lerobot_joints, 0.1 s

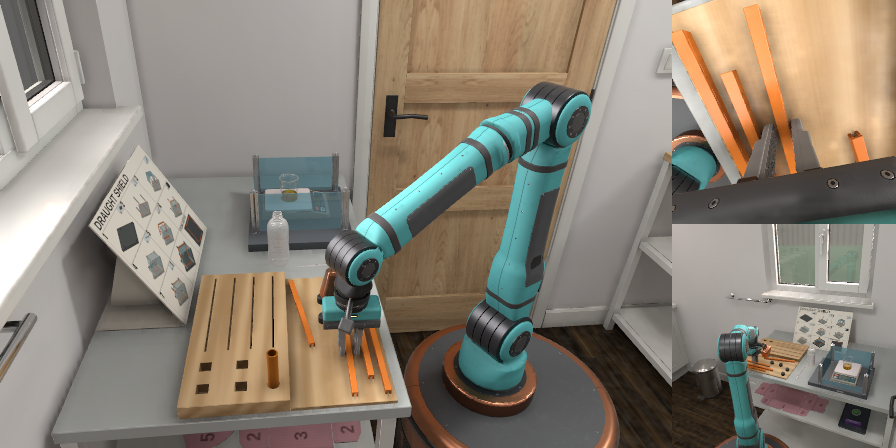R joints -53 -6 121 0 65 119, 366 400 822, 0 0 -100, 92 40 0, 19. Base. Camera 154 1159 1572, 27 -82 -50, -95 -33 2
{"j1.pos": -52.6, "j2.pos": -5.8, "j3.pos": 120.7, "j4.pos": 0.0, "j5.pos": 65.1, "j6.pos": 119.0, "grip.pos": 17, "forward.pos": 0.0, "left.pos": 0.0, "turn_left.pos": 0.0}

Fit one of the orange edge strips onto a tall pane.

{"j1.pos": -52.6, "j2.pos": -5.8, "j3.pos": 120.7, "j4.pos": 0.0, "j5.pos": 65.2, "j6.pos": 119.0, "grip.pos": 0, "forward.pos": -0.2, "left.pos": 0.1, "turn_left.pos": 0.0}
